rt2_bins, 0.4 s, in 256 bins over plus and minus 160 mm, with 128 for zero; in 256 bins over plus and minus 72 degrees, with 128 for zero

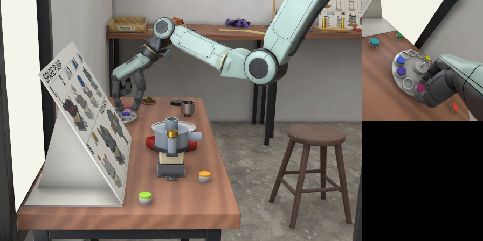R 647 -182 33, 0 0 -100, 96 28 0, 12, tips 20 34 149, 21 76 150, 8 54 76, -13 52 67. Base. Camera 331 1424 466, 9 -96 -28, -100 -10 2

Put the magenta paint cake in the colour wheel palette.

0 128 131 136 128 128 128 200 128 121 128 127 138 127 128 126 132 128 126 133 128 128 128
